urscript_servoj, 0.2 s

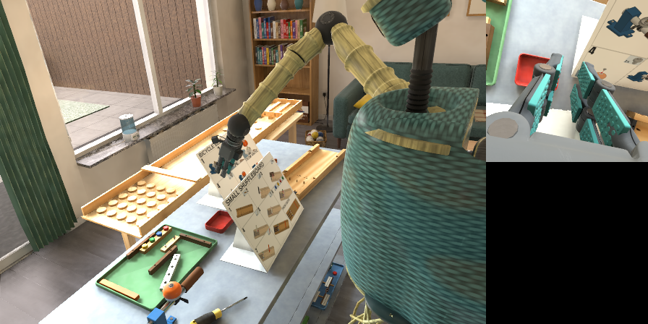R joints 128 32 34 114 77 41 82, 774 -180 241, 44 0 -90, 2 -100 1, 22. Torso joints 776. Base. Camera -88 845 928, 53 -72 -44, -82 -56 -8
servoj([2.2339, 0.5583, 0.5926, 1.9925, 1.3436, 0.7168, 1.4267])
rq_move(205)
set_torso([0.776])
set_base([0.000, 0.000, 0.0000])

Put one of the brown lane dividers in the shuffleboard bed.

servoj([2.1478, 0.4650, 0.6382, 1.9406, 1.2963, 0.7077, 1.5120])
set_base([0.000, 0.000, -0.0001])
